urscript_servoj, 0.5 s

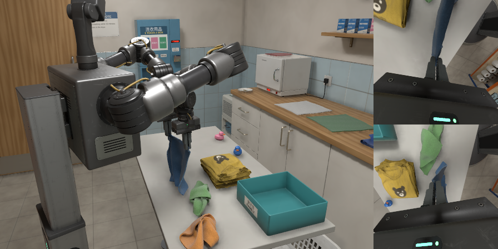R joints 107 3 -109 118 -67 4 119, 409 -37 1029, 5 0 -100, -99 11 -5, 4. L joints 107 20 -112 125 -68 1 96, 427 145 1028, 5 0 -100, -99 11 -5, 4. Torso joints 818. Base. Camera -241 -965 1533, 54 77 -34, 81 -58 -2
servoj([1.8637, 0.0544, -1.9050, 2.0557, -1.1745, 0.0696, 2.0854]) # right
rq_move(245) # right
servoj([1.8664, 0.3524, -1.9562, 2.1842, -1.1938, 0.0219, 1.6777]) # left
rq_move(245) # left
set_torso([0.818])
set_base([0.000, 0.000, 0.0000])

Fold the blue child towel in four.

servoj([1.9826, 0.1428, -1.8509, 1.9722, -1.2132, 0.2700, 1.8654]) # right
rq_move(255) # right
servoj([1.9850, 0.3366, -1.8754, 2.0728, -1.2391, 0.2421, 1.6826]) # left
rq_move(255) # left
